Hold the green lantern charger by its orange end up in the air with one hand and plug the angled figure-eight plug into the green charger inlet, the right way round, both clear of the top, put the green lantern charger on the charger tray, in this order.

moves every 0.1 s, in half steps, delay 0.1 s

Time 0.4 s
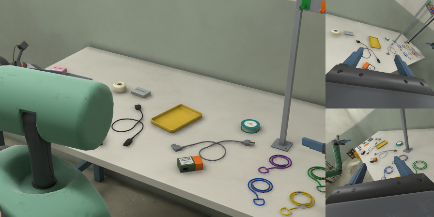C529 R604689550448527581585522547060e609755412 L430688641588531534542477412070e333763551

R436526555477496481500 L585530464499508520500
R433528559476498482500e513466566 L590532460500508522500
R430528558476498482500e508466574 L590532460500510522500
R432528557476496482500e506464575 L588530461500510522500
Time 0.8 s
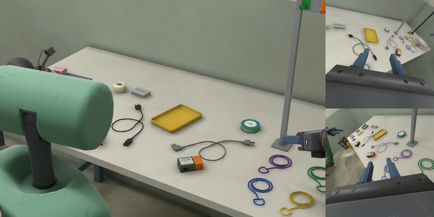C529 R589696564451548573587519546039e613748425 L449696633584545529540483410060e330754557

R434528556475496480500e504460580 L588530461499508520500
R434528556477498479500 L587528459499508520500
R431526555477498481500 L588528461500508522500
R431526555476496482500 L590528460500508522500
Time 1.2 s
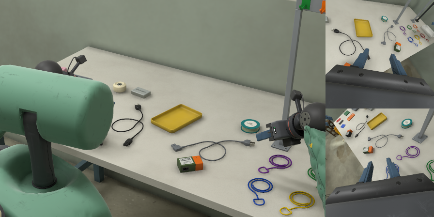C529 R575703577458567561588514545039e613739442 L469704626578558524536489408060e329739570

R440522550478496483500 L578526465498508518500
R453516540483498485500 L562518471500508515500
R459512531487498488500 L552514473499506513500e519430555
R462512530487498490500 L548514475498504512500e536460548
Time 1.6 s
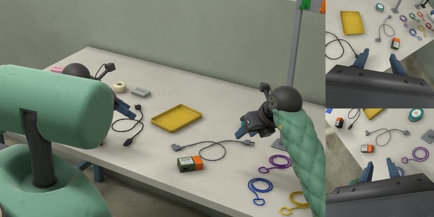C529 R563708587465579550588511545039e611731457 L483709619571568519533493406060e332722583

R462512530487498490500 L551516476501504513500e570526541
R464514529487500488500 L553516477501506513500e598574534
R464514529487500488500 L559518475499506513500e604572534
R469508525488498492500 L568524471500506515500e607550537
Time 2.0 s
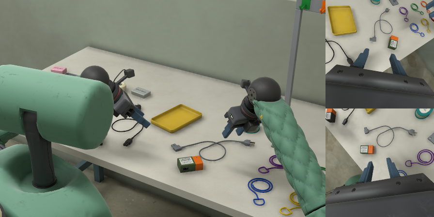C529 R556712594470586542589509545039e608727465 L493713615565574517530495405060e344728589

R475504518491498493500 L579528466500508517500e611534540
R486502508 L580532468500508515500e601520537
L571536474499506513500e588520527
L567540478500504511500
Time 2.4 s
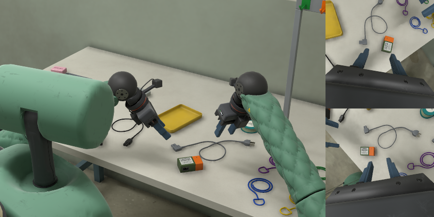C529 R552713598474589536589508545039e605723473 L510721609557581513526498403060e366734597

L564542481499502509500
L560544483499504509500
L557542486501504508500
L549534487500502506500
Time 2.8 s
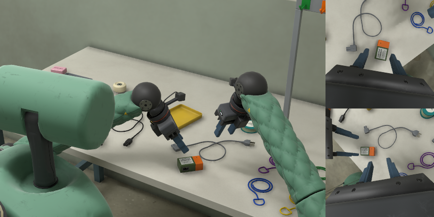C529 R552713598473589537589508545039e605723473 L525732605550586511523500403060e386742600

L535522490
L515510494501500502500
L503502497
hold
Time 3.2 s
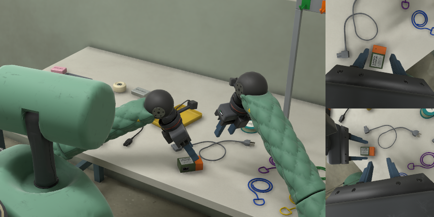C529 R552713598473589537589508545039e605723473 L530736604549587511523500403060e391744600

L501496497
hold
hold
L499494498
R499494496
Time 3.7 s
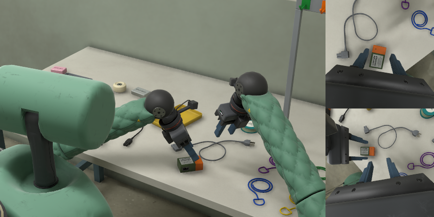C529 R552713598473589537589508545039e605723473 L530736604549587511523500403060e391743600

L499494496
hold
hold
hold
L511514500
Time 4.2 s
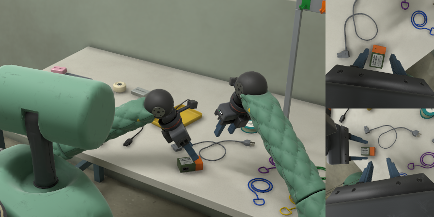C529 R552713597473589537589508545039e605723473 L530735604549587511523500403060e391743600

L519532503
L521540505
L521536505
L518530502
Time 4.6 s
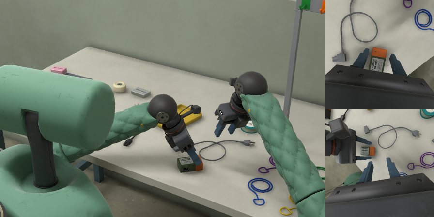C529 R552713597473589537589508545039e605723473 L534743605549587511522500403060e393747598

L513520499
L508510499
hold
L499496498
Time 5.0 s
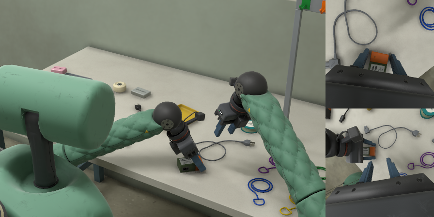C529 R552713597473589537589508545039e605723473 L536747606549587511522500403060e394748597

L499496498500500500460
L499496498500500500460
L499496498500500500460
L499496498500500500490
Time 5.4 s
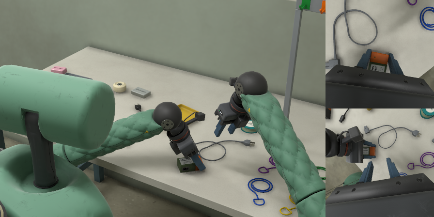C529 R552713597473589537589508545039e605723473 L536747606549587511522500403045e394748597

L501496497500500500490
L501496497500500500490
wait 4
L499492498
L499474498
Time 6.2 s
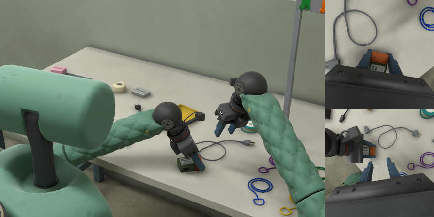C529 R552713597473589537589508545039e605723473 L536747606549587511522500403045e394748597

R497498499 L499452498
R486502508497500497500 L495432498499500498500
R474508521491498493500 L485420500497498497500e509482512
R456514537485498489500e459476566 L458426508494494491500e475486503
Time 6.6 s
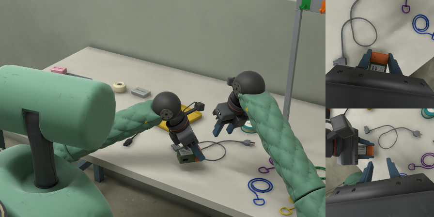C529 R549714600475591533589507546039e603721477 L534734606550586511523498403045e395744600

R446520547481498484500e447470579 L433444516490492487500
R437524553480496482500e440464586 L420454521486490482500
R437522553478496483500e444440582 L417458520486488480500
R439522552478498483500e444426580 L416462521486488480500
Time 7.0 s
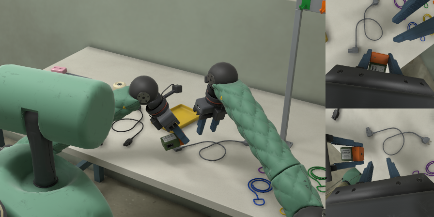C529 R536720612486597518588504547039e592711495 L518724611560580507530486406045e376741598

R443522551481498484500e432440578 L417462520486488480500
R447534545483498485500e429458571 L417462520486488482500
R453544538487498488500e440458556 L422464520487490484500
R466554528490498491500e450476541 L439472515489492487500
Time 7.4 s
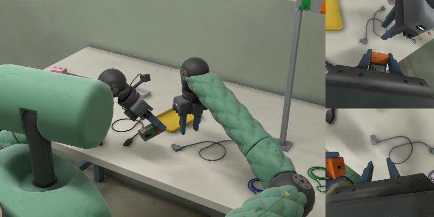C529 R524728622496600504588501548039e580699508 L500716616570571505535472411045e354736591

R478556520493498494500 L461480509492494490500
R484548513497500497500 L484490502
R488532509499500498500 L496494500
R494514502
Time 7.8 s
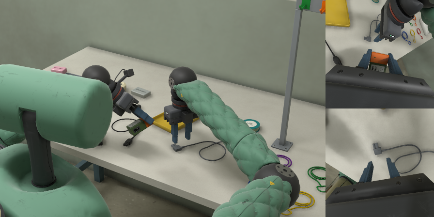C529 R521738626499600500587501548039e575700512 L495714618573568504536467413045e348735588

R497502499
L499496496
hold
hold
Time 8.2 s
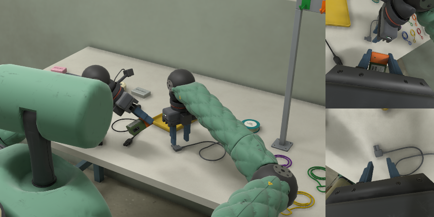C529 R520740627500600500587500549039e574701513 L495714618573569504536467413045e348735587

R499496498
hold
L501496497
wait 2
R500516496 L500496496
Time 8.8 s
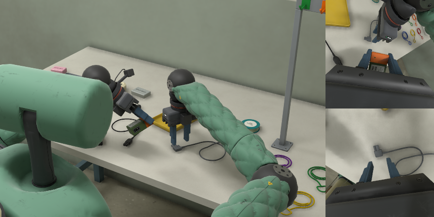C529 R520739627500600500587500549039e574701513 L495714618573569504536467413045e348735588

R500534496
R501534497
R499524498
R499516498500500500500 L499496498
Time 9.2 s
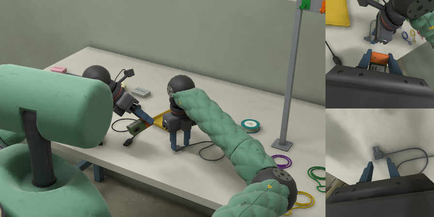C529 R520746627500600500587500549039e573704512 L495714617573569504536467413045e348735588

R499516496
hold
R501500497
hold
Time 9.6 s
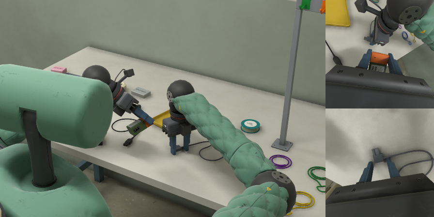C529 R520749627500600500587500549039e573705512 L495714617573569504536467413045e348735588

hold
R500496496500500500462
hold
hold
R499498498
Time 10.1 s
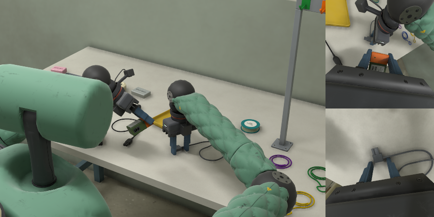C529 R520749626500600500587500549031e573705512 L495714617573569504536467413045e348735588

hold
hold
R499494498
R499474498
R500450496498502501500
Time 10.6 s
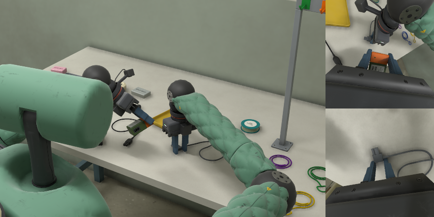C529 R520749627500600500587500549024e573705512 L495714618573569504536467413045e348735588

R501434491493508505500
R499432487487514511500e485470517
R500440483481520516500e490452517
R499450481479524517500e495440515
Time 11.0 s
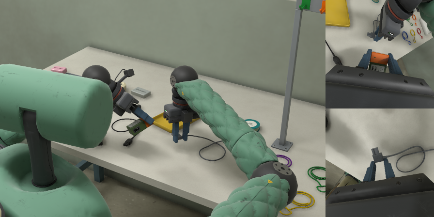C529 R520736625494600493591509542024e573699513 L495714617573569504536467413045e348735588

R502452482477526518500e494438513
R499452481477524518500e491454510
R499450481478524520500e491462510
R499454481478524520500e490474508
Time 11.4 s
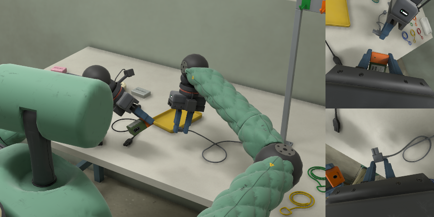C529 R520726621478595479594526521024e575686514 L495714617573569504536467413045e348735588

R500452483477524518500e490470508 Le508510499
R500452483479524517500e492474507
R498450484477526518500 L503496497499498496500
R498450484478524520500 L506494500495496493500
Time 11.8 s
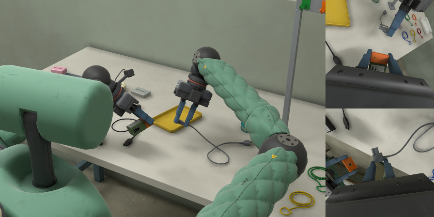C529 R520715618458585469590542495024e577679513 L495714617573568504536466413045e349737587

R498452484478524520500 L509494501491494488500
R500456483477524518500 L513494501487492484500
R498458484477524518500 L518492502483488479500
R494460485477524518500 L520490503480486476500
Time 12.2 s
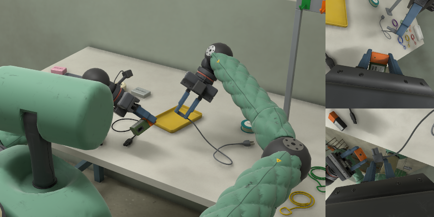C529 R519706615441573464581551471024e580682511 L498713618580559502537454419045e351744584

R492464486478524520500 L521492505479486474500
R493468488478524520500 L522490506479486474500
R493470488478526520500 L522490506477484475500
R493472488477524518500 L521490505480486476500
